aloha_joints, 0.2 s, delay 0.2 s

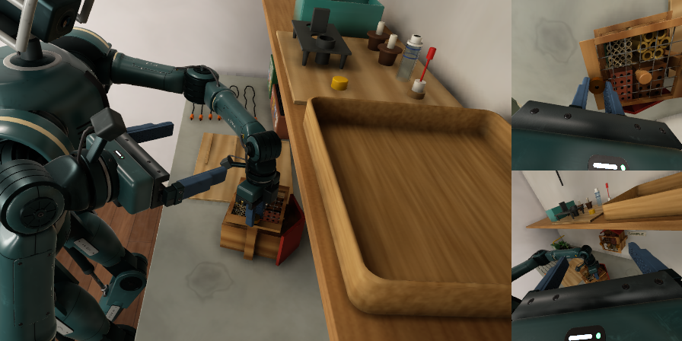R joints 22 55 49 128 -74 84 6, 341 -332 505, 78 62 -13, 61 -79 -7, 110. L joints 86 -5 -89 62 -95 89 -155, 494 -85 146, 1 0 -100, 67 74 1, 26. Torso joints 410. Base. Camera 352 -792 822, 14 79 -60, 99 -10 11
[1.494, -0.082, -1.559, 1.087, -1.656, 1.547, -2.707, 0.24, 0.390, 0.962, 0.858, 2.237, -1.300, 1.470, 0.103, 1.00, 0.410, 0.000, 0.000, 0.000]

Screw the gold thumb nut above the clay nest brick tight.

[1.493, -0.082, -1.559, 1.086, -1.656, 1.547, -2.699, 0.38, 0.390, 0.962, 0.858, 2.237, -1.300, 1.470, 0.103, 1.00, 0.410, 0.000, 0.000, 0.000]
